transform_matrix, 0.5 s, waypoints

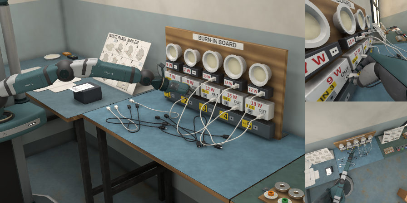R 613 697 112, -2 83 -56, 100 4 2, 3, tips 15 35 125, 16 61 127, 7 45 62. Base. Camera 1771 -668 802, -67 64 -38, 71 71 -5
matrix: -0.036 0.999 -0.018 0.613 0.564 0.035 0.825 0.697 0.825 0.020 -0.564 0.112; gripper: 0.003; thumb: 0.015 0.035 0.125; index: 0.016 0.061 0.127; middle: 0.007 0.045 0.062
base: 0.000 0.000 0.000

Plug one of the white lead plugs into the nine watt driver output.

matrix: -0.032 0.999 -0.014 0.612 0.554 0.029 0.832 0.703 0.832 0.018 -0.555 0.112; gripper: 0.000; thumb: 0.017 0.049 0.120; index: 0.018 0.047 0.121; middle: 0.007 0.045 0.064
